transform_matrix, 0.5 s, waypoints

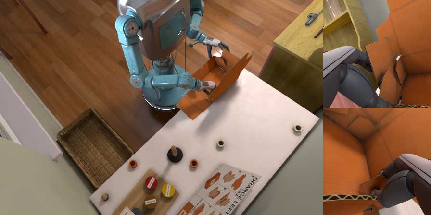R 525 -89 831, 27 10 -96, 60 76 25, 0, tips 13 41 123, 22 52 126, 4 53 125. L 409 116 881, 64 -11 -76, -69 -51 -51, 91, tips 14 6 124, 21 -99 125, 4 -100 126. Base. Camera 863 -659 2021, -37 23 -90, 70 71 -11
right matrix: -0.748 0.604 0.274 0.525 0.646 0.757 0.096 -0.089 -0.150 0.249 -0.957 0.831; gripper: 0.000; thumb: 0.013 0.041 0.123; index: 0.022 0.052 0.126; middle: 0.004 0.053 0.125
left matrix: 0.336 -0.695 0.636 0.409 -0.853 -0.511 -0.107 0.116 0.399 -0.506 -0.764 0.881; gripper: 0.091; thumb: 0.014 0.006 0.124; index: 0.021 -0.099 0.125; middle: 0.004 -0.100 0.126
base: 0.000 0.000 0.000

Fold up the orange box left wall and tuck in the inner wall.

right matrix: -0.757 0.605 0.248 0.523 0.642 0.760 0.104 -0.087 -0.126 0.238 -0.963 0.818; gripper: 0.001; thumb: 0.019 0.069 0.110; index: 0.019 0.031 0.115; middle: 0.005 0.042 0.120
left matrix: 0.342 -0.691 0.637 0.410 -0.854 -0.512 -0.097 0.116 0.393 -0.511 -0.765 0.882; gripper: 0.088; thumb: 0.017 0.004 0.125; index: 0.020 -0.100 0.125
